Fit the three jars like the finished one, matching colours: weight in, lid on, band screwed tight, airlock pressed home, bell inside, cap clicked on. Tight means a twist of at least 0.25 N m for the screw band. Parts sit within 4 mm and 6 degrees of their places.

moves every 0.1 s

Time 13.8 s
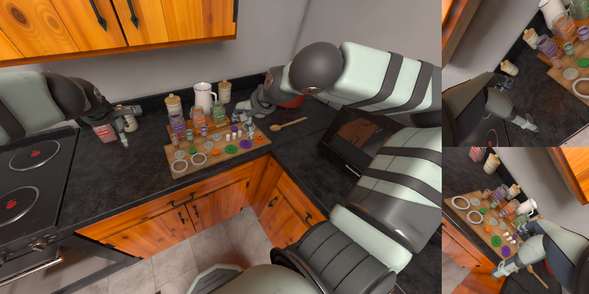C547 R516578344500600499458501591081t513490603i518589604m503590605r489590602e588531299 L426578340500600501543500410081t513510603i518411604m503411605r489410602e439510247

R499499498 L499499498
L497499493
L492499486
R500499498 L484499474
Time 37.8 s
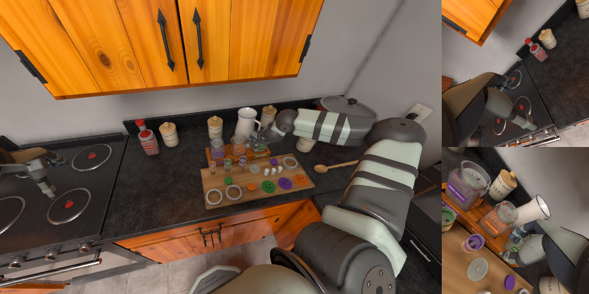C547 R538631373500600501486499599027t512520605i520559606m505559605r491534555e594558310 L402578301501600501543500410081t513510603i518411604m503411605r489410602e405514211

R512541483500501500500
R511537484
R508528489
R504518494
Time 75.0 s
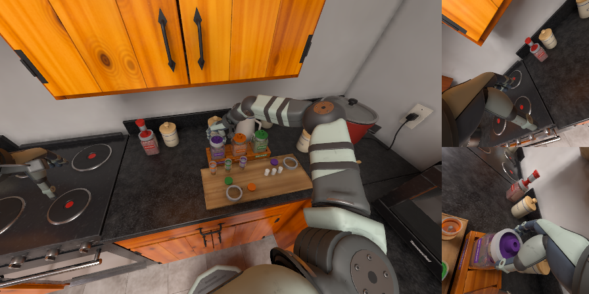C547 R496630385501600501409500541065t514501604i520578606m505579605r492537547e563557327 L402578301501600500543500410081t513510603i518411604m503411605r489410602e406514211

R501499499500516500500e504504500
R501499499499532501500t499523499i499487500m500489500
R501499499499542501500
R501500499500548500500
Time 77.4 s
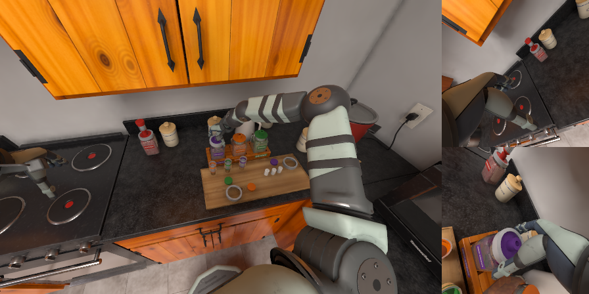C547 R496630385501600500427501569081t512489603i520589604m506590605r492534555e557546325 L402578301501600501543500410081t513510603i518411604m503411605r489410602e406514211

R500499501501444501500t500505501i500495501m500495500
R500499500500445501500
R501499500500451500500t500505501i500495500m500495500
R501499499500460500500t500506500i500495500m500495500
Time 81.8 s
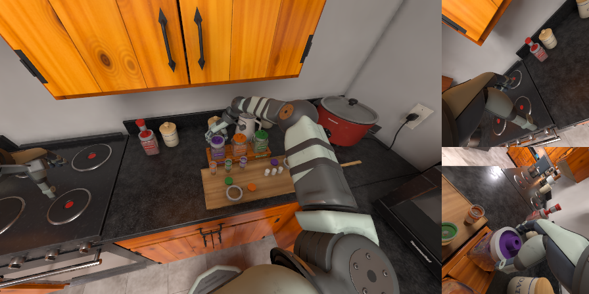C547 R496631385500600500401501484068t513500604i520582605m506581605r492534555e548557329 L402578301501600500543500410081t513510603i518411604m503411605r489410602e406514210

Rm500495500
Rt500509501i500493501m500497500
R501499498500503500500t501519500i500489501m500494500r500500498
R500499498500514500500t502528498i500485501m500489499
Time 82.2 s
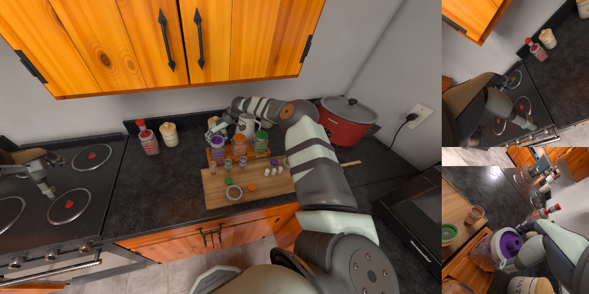C547 R496631385500600500401500488066t512501604i520580605m505581605r492534554e548557329 L402578301501600500543500410081t513510603i518411604m503411605r489410602e406514210

R501499498500527500500t503530497i499484501m500487499r500500497
R501499498500538500500
R500499497500545500500i498483501m500487499r500500498e516480491
R500500497500547500500r500500498
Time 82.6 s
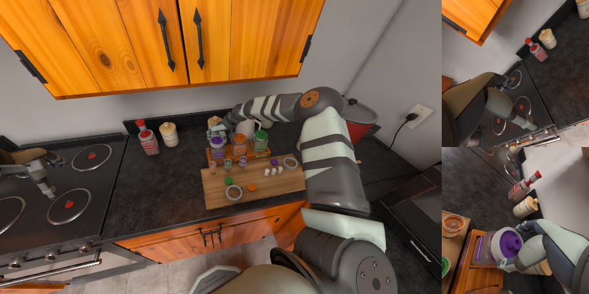C547 R496631385500600500412500547065t512503605i520581605m505580605r492534552e555547325 L402578301501600500543500410081t513510603i518411604m503411605r489410602e406514211

R500500498500547500500t504528497r500500498
R499500498500547500500
R499500498500547500500r500500498
R499500498500547499500
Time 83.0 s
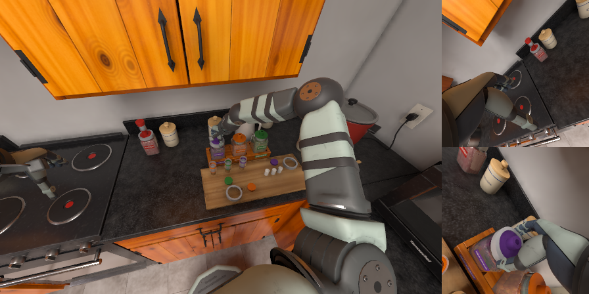C547 R496631385500600500456500590065t513503605i520581605m505580605r492534550e551542323 L402578301501600500543500410081t513510603i518411604m503411605r489410602e406514211

R499500499500547499500
R500500499500547500500r500501498e453510502
R500500499500547500500
R500500499500542500500
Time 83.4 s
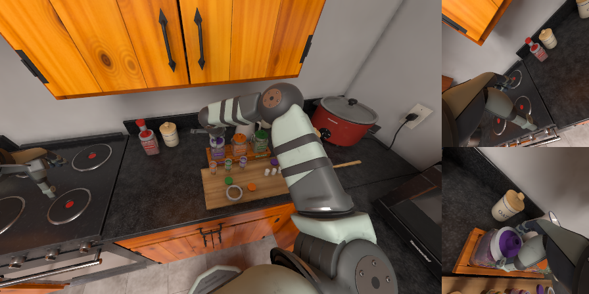C547 R496631385500600500533500594065t514502605i520580605m505580605r492535548e532544324 L402578301501600501543500410081t513510603i518411604m503411605r489410602e406514211

R500500499500534500500t501522499i499487501m500490500
R501500499500520500500t500507500i500496500m500497500
R501499499t501500500i500501500m500501500r500500501
R502499499500501500500t501500500
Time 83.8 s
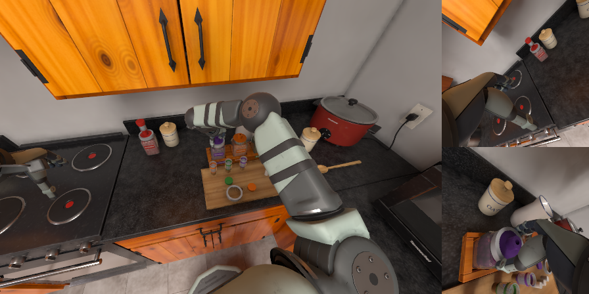C547 R496631385500600500555500583068t513501604i520582605m505581605r492535548e522549323 L402578301501600500543500410081t513510603i518411604m503411605r489410602e406514211

Rt501500500i500501500m500501500
R501500499t501500500i500501500m500501500
R501500499500497500500t500498500i500503500m500503500
R501499499500483500500t500492500i500505500m500506500r500499502
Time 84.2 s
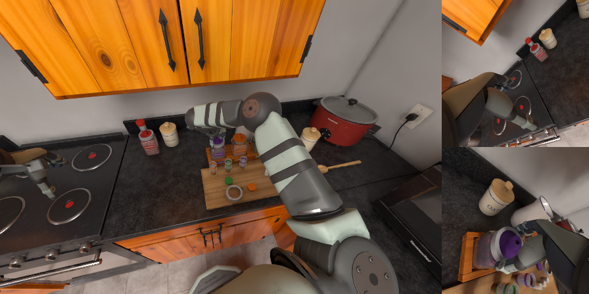C547 R496631385500600500554500584071t514499604i520583605m505583605r492535548e522549323 L402578301501600501543500410081t513510603i518411604m503411605r489410602e406514211

R502499500500467500500t500489498i500506499m500507500r500499504
R502499499500455500500t499492498r500499505
R502499499500448501500t499496499r500500505
R502499499500445501500i499501500e555498502
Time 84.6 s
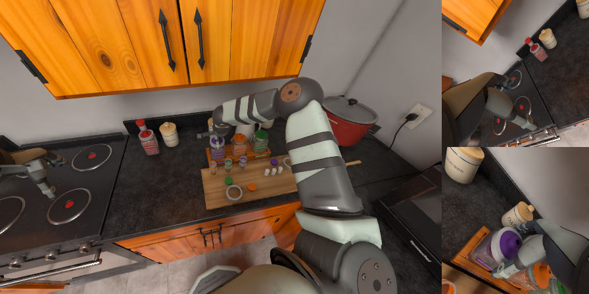C547 R496631385500600500483500599081t513489603i521589604m506589605r492534554e541542324 L402578301501600501543500410081t513510603i518411604m503411605r489410602e406514211

R501499500500444501500
R500499500500443501500t500501500
R500499500500443500500t500502501i500495501m500498500r500500501
R500500500500443500500t500505501m500495500
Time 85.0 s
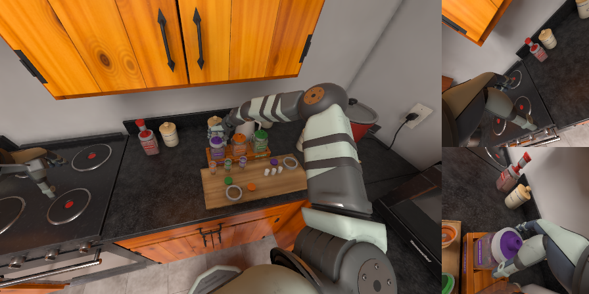C547 R496631385501600500414501551081t512490603i520587605m506589605r492534555e555545324 L402578301501600500543500410081t513510603i518411604m503411605r489410602e406514211

R500499500500445501500t500508501i500495501
R501499500501451501500t500508501i500494500m500495500
R501500499501460500500t500506500i500494500m500495500
R501499498500477500500t500505500m500495500
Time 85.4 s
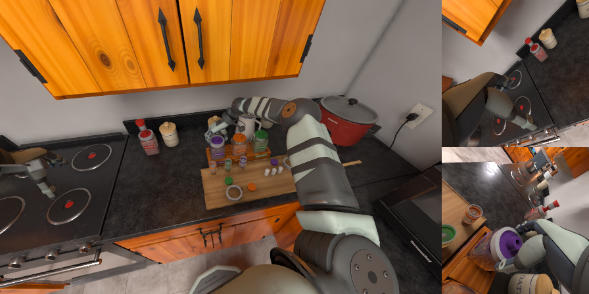C547 R496631385500600501401500486070t513499604i520581605m505582605r492534556e549556328 L402578301501600500543500410081t513510603i518411604m503411605r489410602e406514210

R501499497t500505500i500501500m500495500
Rt500506500m500499500
Rt500510501i500493501m500496500r500500499
R501499498500502500500t501520500i500487501m500490500r500500497
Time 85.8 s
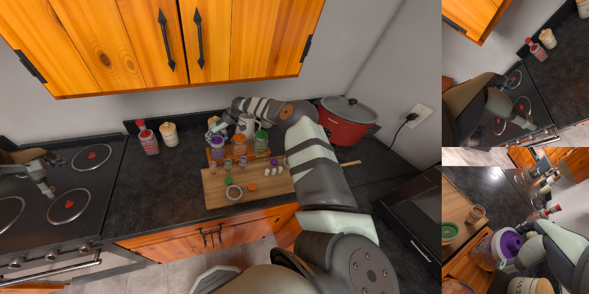C547 R496631385500600500401500485067t512502604i520582605m505582605r492534555e548558329 L402578301501600501543500410081t513510603i518411604m503411605r489410602e406514210

R500499498500513500500t502528498i499483501m500484499
R500499498500525500500t503527498
R500499497500535500500t504528498r500500498
R500499497500540500500r500500498e516482492
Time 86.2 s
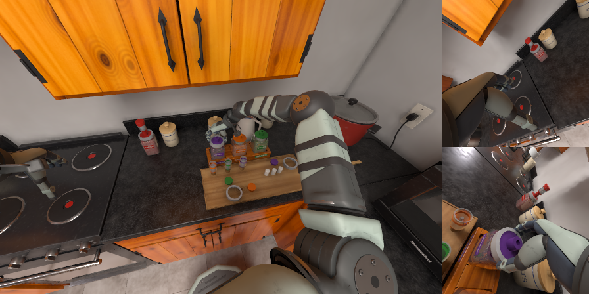C547 R496631385500600500404500526065t511502605i520580605m505580605r492534552e553550327 L402578301501600500543500410081t513510603i518411604m503411605r489410602e406514210

R500500498500542500500t504529497r500500498
R500500498500543500500
R500499498500543500500r500500498
R500500498499543500500
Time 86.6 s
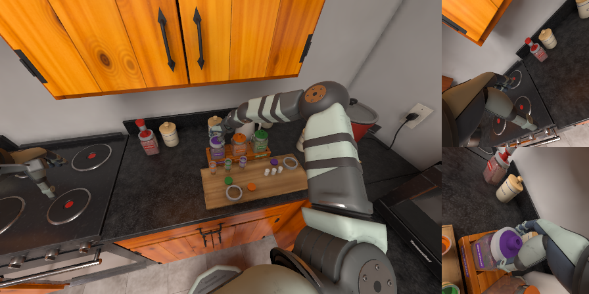C547 R496631385500600500440500580065t513502605i520580605m505580605r492534550e555544324 L402578301501600500543500410081t513510603i518411604m503411605r489410602e406514211

R500500498500543500500
R500500498500543500500t503528497i498484500r500501498
R499500498500543500500
R500500498500542500500
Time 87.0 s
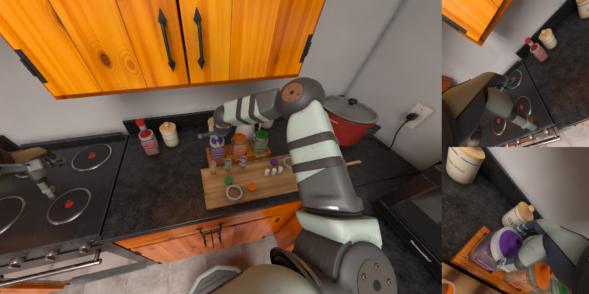C547 R496631385500600500500500600065t512502605i520580605m505580605r492535548e542542324 L402578301501600500543500410081t513510603i518411604m503411605r489410602e406514211

R500500499500538500500e460513501
R501500499499531500500i498485501r500501499
R502499498500519500500t509528498m499485499
Rt513528498
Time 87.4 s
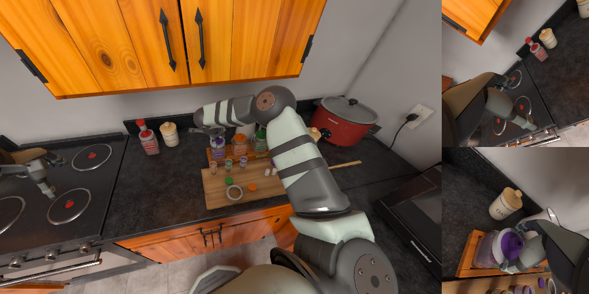C547 R496632385500600501535499594065t505503604i522579605m507581605r492536547e530546323 L402578301501600500543500410081t513510603i518411604m503411605r489410602e407514210

hold
Rt515528498i495485501
Rt511521499i496489500m498488499
Rt503507500i498496500m499496500
R504499498t498500500i500501500m500501500
